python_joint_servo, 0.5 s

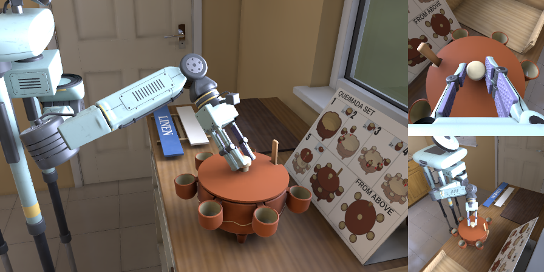R joints 92 101 -69 110 -117 94 72, 673 -395 191, 39 -60 -70, -84 -55 1, 35. Torso joints 607. Base. Camera 420 -1077 629, 20 86 -47, 97 -22 1
arm.servo_j([1.602, 1.768, -1.206, 1.926, -2.036, 1.639, 1.253])
arm.gripper.move(0.035)
torso.move(0.607)
base.move(0.000, 0.000, 0.000)

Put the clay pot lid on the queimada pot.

arm.servo_j([1.605, 1.761, -1.211, 1.934, -2.040, 1.637, 1.258])
arm.gripper.move(0.055)
